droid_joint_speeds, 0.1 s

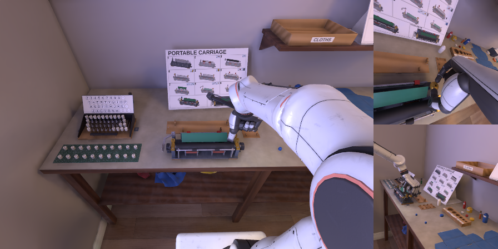R joints 3 -8 127 -35 45 35, 516 -57 61, -13 9 -99, 81 -57 -16, 12, tips 24 43 155, 25 88 157, 9 64 89, -15 61 80, -32 59 73. Torso joints 409. Base. Camera 22 154 628, 71 -2 -71, -2 -100 0

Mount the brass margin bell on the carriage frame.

[0.00, 0.05, 0.04, -0.02, -0.09, 0.09, 1.00, 0.000, 0.000, 0.000, 0.000, 0.000, 0.000, 0.000, 0.000, 0.000, 0.000, 0.000, 0.000, 0.000, 0.000, 0.000, 0.000, 0.000, 0.000, 0.00]
